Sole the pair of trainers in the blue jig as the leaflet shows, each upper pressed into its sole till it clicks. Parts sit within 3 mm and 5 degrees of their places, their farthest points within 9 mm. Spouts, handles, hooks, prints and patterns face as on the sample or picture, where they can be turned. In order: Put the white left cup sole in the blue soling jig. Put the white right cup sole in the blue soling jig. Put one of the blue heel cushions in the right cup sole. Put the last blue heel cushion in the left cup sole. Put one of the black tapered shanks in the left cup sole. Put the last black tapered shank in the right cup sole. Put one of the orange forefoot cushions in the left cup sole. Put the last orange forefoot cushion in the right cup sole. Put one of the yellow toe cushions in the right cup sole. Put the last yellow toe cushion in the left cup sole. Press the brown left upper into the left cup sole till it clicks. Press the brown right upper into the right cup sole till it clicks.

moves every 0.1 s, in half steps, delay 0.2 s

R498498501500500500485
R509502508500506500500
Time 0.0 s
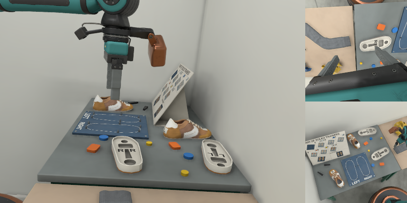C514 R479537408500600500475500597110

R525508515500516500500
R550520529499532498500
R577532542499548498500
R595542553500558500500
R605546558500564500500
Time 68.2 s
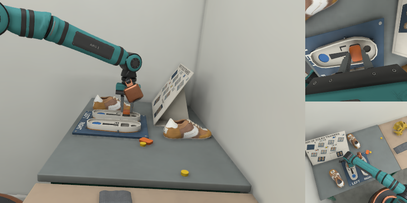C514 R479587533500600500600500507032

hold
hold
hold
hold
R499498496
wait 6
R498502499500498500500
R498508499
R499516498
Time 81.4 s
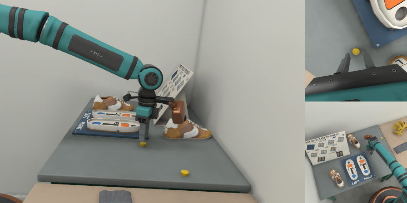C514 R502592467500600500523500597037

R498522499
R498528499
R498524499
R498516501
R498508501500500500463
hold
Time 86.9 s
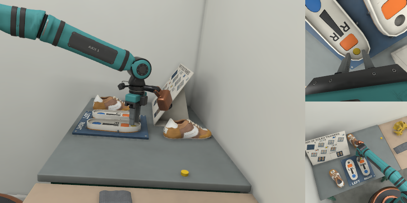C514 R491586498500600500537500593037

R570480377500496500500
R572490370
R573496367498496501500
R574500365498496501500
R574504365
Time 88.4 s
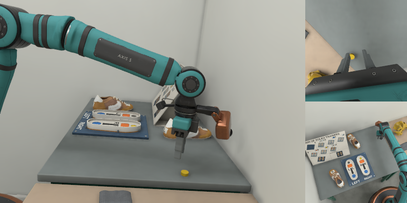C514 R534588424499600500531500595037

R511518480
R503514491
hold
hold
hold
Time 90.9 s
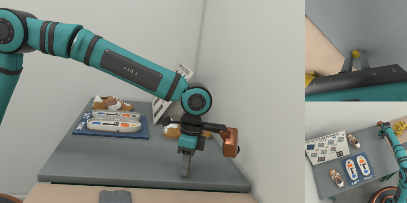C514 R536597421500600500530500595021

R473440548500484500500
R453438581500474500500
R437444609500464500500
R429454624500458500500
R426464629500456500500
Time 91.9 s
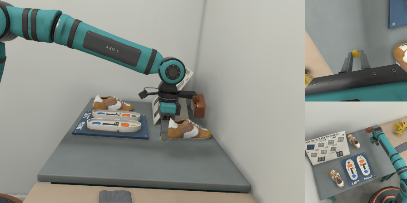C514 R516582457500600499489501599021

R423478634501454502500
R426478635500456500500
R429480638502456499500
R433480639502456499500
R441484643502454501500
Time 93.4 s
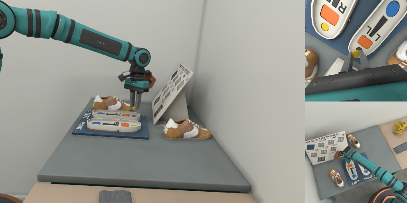C514 R488584533500600500418500558021

R499520502
hold
hold
hold
hold
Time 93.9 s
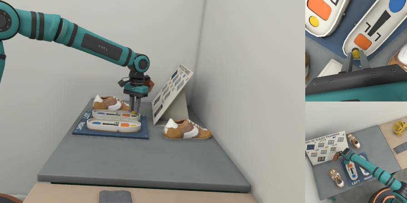C514 R488588534500600500418500557021

hold
hold
R499498496
R500498494
hold
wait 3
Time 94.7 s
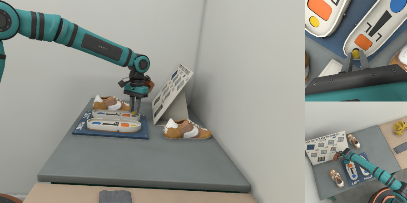C514 R488588534500600500418500557021

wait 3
R498504499
R498510499
R498516499
R498518499
R499516498
R499512498
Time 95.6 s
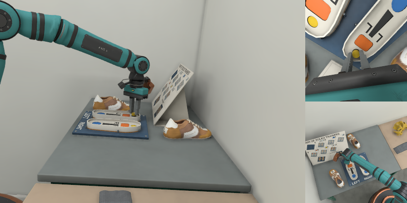C514 R488590534500600500418500557021

hold
hold
hold
R499498498500500500510
R499496498500500500507
R498494499
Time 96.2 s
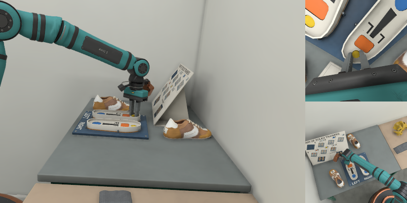C514 R488592534500600500418500557021

R498488499
R499472496
R499454490500506500500
R504440465500524500500
R508434435501546502540
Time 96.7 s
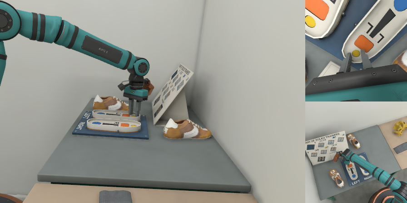C514 R488590534500600500418500557028

R513444411500564500540
R515456395500574500540
R517466390500578500532
R521472387500580500500
R531474388500580500500
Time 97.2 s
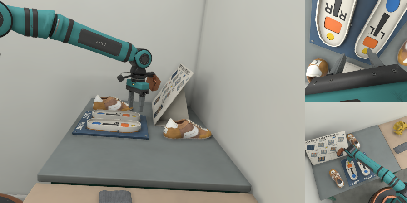C514 R490579520500600500442500582082

R546474390498578501500
R574478407498564501500
R601480426498548501500
R623486457498524499500
R636490480499506498500
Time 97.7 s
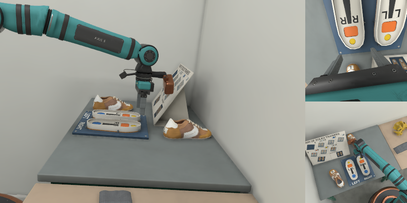C514 R499575500499600501490499599086

R641492497499494498500
R642494506499488498500
R639496511499484498500
R629500513500480500500
R601508518500474500500
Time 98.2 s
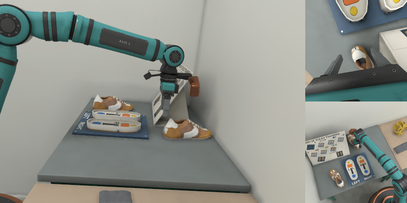C514 R529573497500600500492500600086

R570516523500468500500
R538518522499470498500
R518514518499476498500
R506510513499484498500
R500506508500488500500
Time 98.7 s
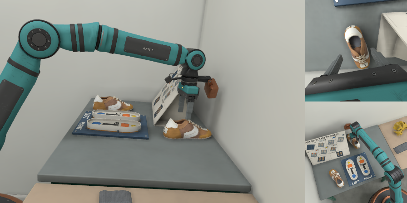C514 R543576501500600500475500597086

hold
hold
hold
hold
hold
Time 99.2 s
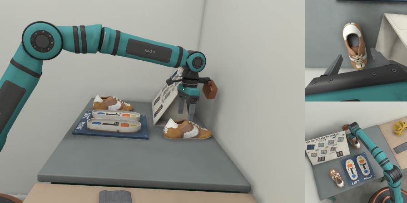C514 R543577502500600500468500595086

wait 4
R498512499
R497528497502498499500
R497548497
R499558496
R498556499
R498548499
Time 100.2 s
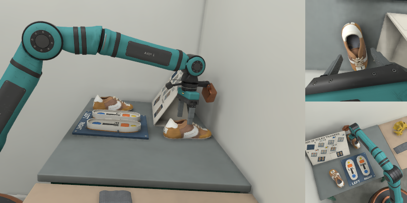C514 R543583502500600500468500595086

R498532501
R498522501
R500512500
R499506498500500500460
R499500498500500500460
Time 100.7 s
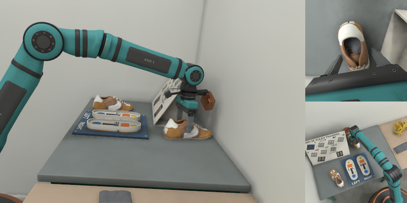C514 R543591502500600500468500595086

R498496499500500500460
R498496499499500498490
R498496499499500498490
R498496501500500500490
R498494501
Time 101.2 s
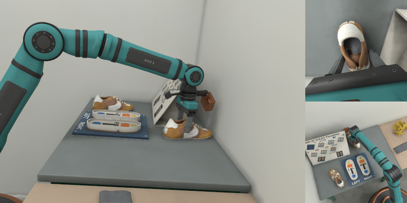C514 R543591502500600500468500595069

R498478499
R493458498500504500500
R479444492500516500500
R465438488499528498500
R461448487500532500500
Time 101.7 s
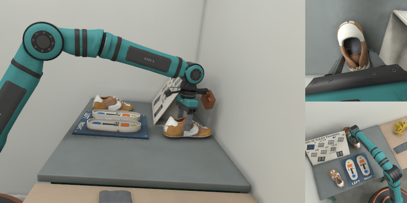C514 R542586502500600500470500595069

R463462488500528500500
R474478491500518500500
hold
hold
hold
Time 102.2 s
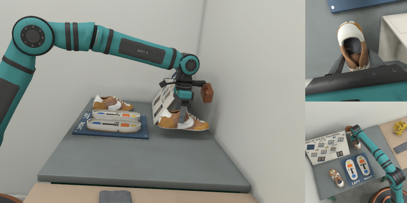C514 R536579500500600500486500599069

R498498501
hold
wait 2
R476492497500506500500
R448488495500510500500
R410480493500516500500
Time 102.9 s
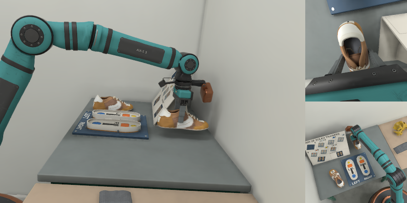C514 R535579500500600500488500599069

R379476492500518500500
R358478494500516500500
R348482500500514500500
R347486510
R348490521
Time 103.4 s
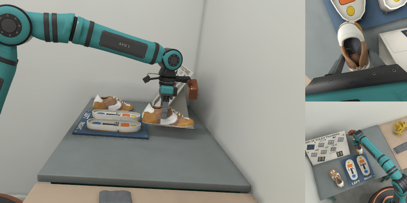C514 R511576499500600500498500600069

R351492540
R356496558
R367498579500496500500
R378500593500494500500
R387500605501492502500
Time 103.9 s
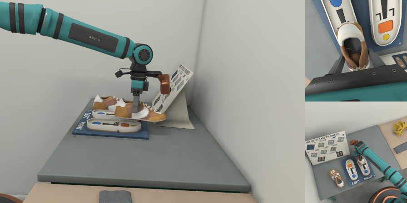C514 R485575507500600500499500600069

R397502610501492502500
R413504601501492502500
R428508588
R448512564502496499500
R465514544502496499500
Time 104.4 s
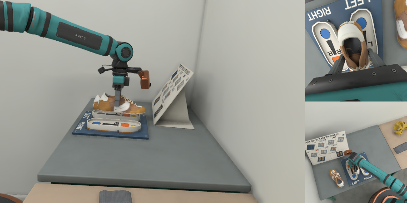C514 R465577528500600499494501600069

R480514523
R489510512
R495506504
R498502501
hold
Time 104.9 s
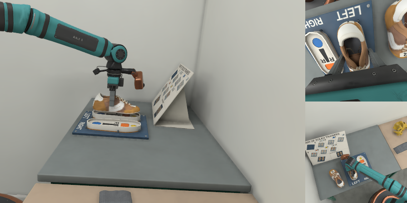C514 R462579532500600500492500600069

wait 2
R499502498500502500500
R499510498
R499516498
R499520498
R499522498
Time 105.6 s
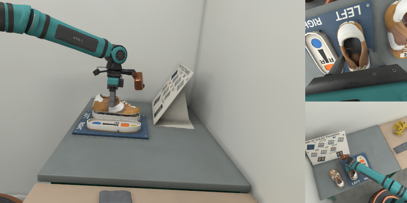C514 R462581533500600500493500600069

R499524498
R499528498
R499530496
R499538496
R498542499
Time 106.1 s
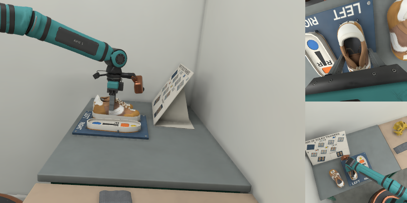C514 R462584533500600501493499600069

R498544499
R498542499
R498530499
R498518499
R498506499
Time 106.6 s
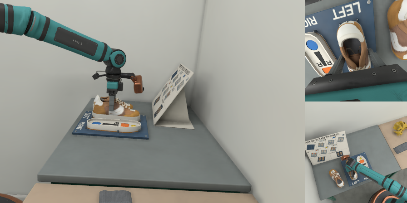C514 R462584533502600501494499600069

R498496499
R498492499499500502500
R499488498
hold
hold
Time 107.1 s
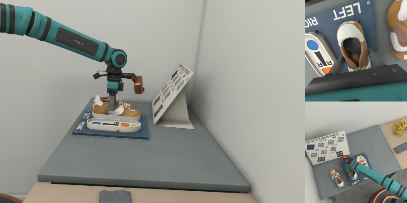C514 R462584533500600500494500600069

R497490497
hold
hold
hold
hold
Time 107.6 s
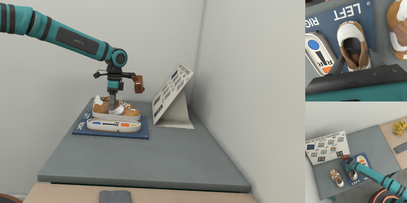C514 R462584532500600500494500600069

R499500498
R499504498
R499506498
R498504499500500500522
hold
R498496499
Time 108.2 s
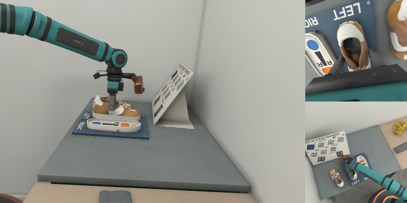C514 R462584532500600500494500600071

hold
R499488498
R499472498
R498450501
R497420511500498500500
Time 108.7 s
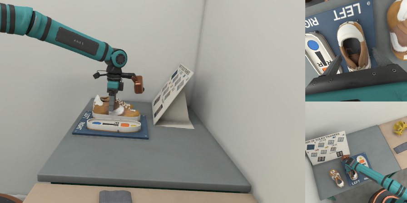C514 R462582533500600500494500600091

R495400531500494500500
R490410566500488500500
R486434600500482500500
R483470624500476500500
R483496637500474500500
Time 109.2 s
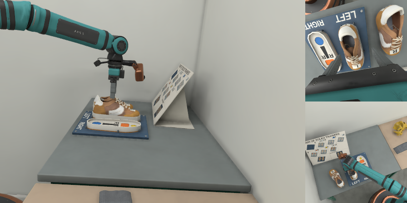C514 R460567543500600500487500599091

R481516637500474500500
R481526631500476500500
R483534611502480499500
R488536587502484499500
R491536555
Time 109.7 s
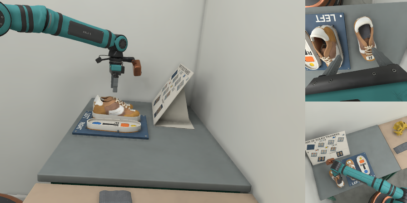C514 R458570567500600499472501596091

R495530531
R496524514
R497516505
hold
hold
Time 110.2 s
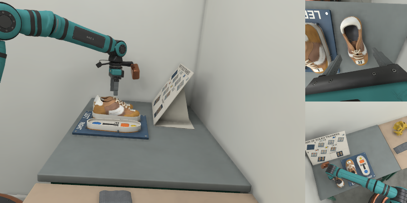C514 R457577575500600500468500595091

hold
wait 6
R499512496
R498528494
R498548494
R499558496
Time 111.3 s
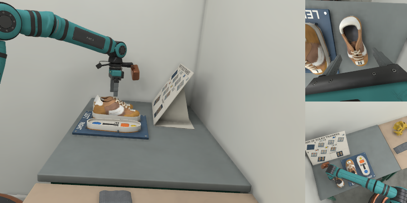C514 R457579574500600500468500595091

R499554496
R499546498
R499532498
R499522498
R499512498
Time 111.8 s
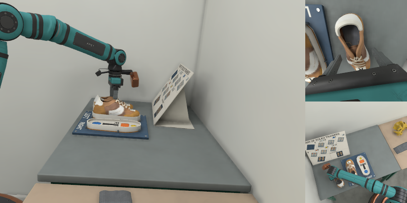C514 R457588574500600500468500595091

R498504499500498500460
R498500499500498500460
R498496499500500500460
R499496498500500500490
R499496498500500500490
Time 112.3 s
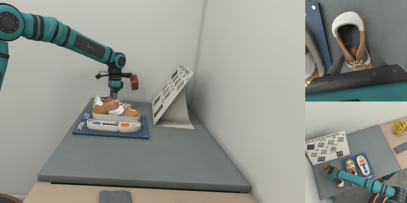C514 R457591574500600500468500595070

R499496498500500500490
R499492496
R499476496
R499454490
R503426474500504500500
R507404452500508500500
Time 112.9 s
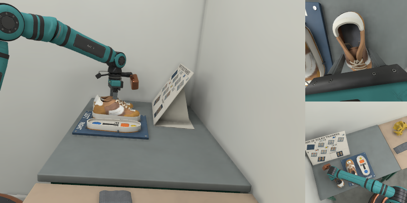C514 R457588574500600500468500595070

R510394428500510500500
R512392409500512500500
R515404395500514500500
R516412387500516500500
R518426378500518500500
